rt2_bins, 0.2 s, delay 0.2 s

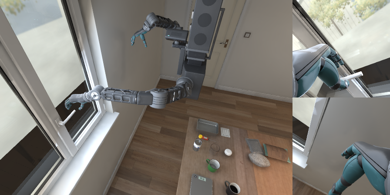R 458 29 893, 0 0 -100, 100 0 0, 96, tips 15 -12 123, 21 106 124, 4 106 125, -13 107 122. L 673 649 706, 40 13 -91, -87 -26 -42, 46, tips 15 -16 124, 21 -77 125, 4 -78 125, -12 -78 122. Camera 7 1194 1435, 24 -71 -67, -95 -32 0

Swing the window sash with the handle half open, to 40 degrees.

0 128 128 128 128 128 128 0 128 128 128 128 128 128 128 128 128 128 128 128 128 128 128 128 128 128 131 128 128 128 128 128 128 128 128 128 128 128 128
